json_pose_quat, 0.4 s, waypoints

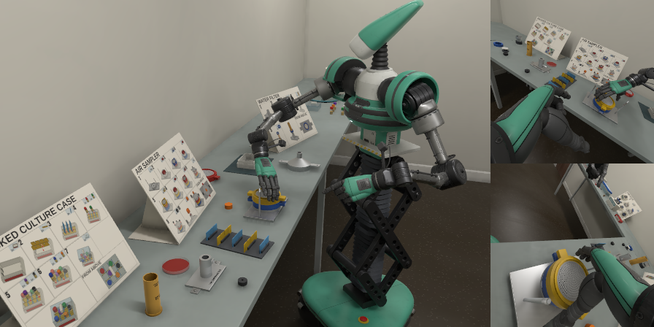R 498 -5 69, 7 -2 -100, 6 100 -1, 96, tips 15 -25 115, 21 119 116, 4 119 118, -13 120 113, -28 116 93. L 378 290 181, 0 -82 -57, -100 0 0, 68, tips 15 9 124, 15 -103 124, 6 -44 74, -10 -40 66, -21 -39 60. Base. Camera 1244 1450 828, -38 -85 -36, -91 41 -1
{"right": {"position": [0.498, -0.005, 0.069], "rotation": [0.036, 0.030, 0.999, -0.008], "gripper": 0.096, "thumb": [0.015, -0.025, 0.115], "index": [0.021, 0.119, 0.116], "middle": [0.004, 0.119, 0.118], "ring": [-0.013, 0.120, 0.113], "little": [-0.028, 0.116, 0.093]}, "left": {"position": [0.378, 0.290, 0.181], "rotation": [0.328, 0.625, -0.627, 0.330], "gripper": 0.068, "thumb": [0.015, 0.009, 0.124], "index": [0.015, -0.103, 0.124], "middle": [0.006, -0.044, 0.074], "ring": [-0.010, -0.040, 0.066], "little": [-0.021, -0.039, 0.060]}, "base": [0.000, 0.000, 0.000]}

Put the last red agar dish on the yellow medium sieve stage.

{"right": {"position": [0.498, -0.005, 0.101], "middle": [0.004, 0.119, 0.117]}, "left": {"thumb": [0.014, 0.010, 0.124], "index": [0.015, -0.104, 0.124], "ring": [-0.010, -0.040, 0.065]}}
